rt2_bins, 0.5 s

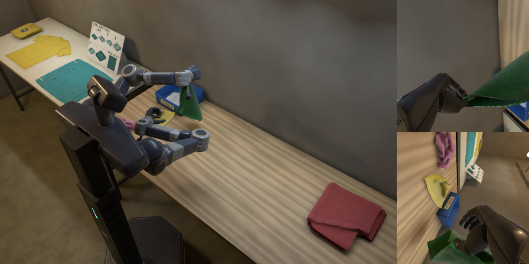R 412 126 1023, 85 -15 -50, 17 99 0, 31, tips 15 23 124, 21 70 125, 4 70 125, -13 71 122, -27 73 109. L 623 90 1207, 28 82 -50, -92 37 9, 0, tips 14 -42 125, 20 -52 126, 4 -52 125, -12 -47 122, -28 -49 109. Base. Camera -456 -1073 2305, 50 52 -69, 68 -73 -6

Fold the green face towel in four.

0 160 130 132 125 111 129 200 128 136 127 128 124 128 128 123 128 128 124 128 128 124 128 128 128 128 128 128 128 254 128 128 128 128 128 128 128 128 128 128 128 128 128 128 128 128 128 128
